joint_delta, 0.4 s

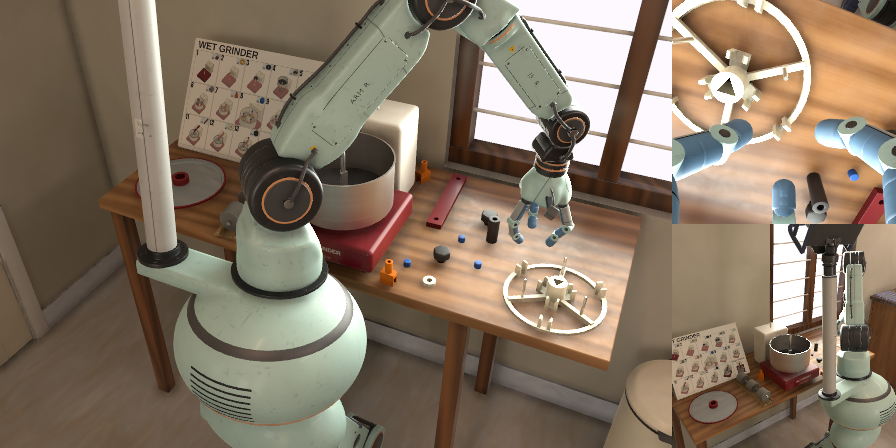R joints 48 32 104 11 41 -134, 312 -363 152, 0 3 -100, 21 98 3, 50, tips 0 -33 147, 29 16 147, -29 16 146. Torso joints 278. Base. Camera -789 -484 979, 71 36 -61, 44 -90 -2

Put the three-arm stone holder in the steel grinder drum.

R536590402499508466499t500500500i500500500m500500500 B500500500
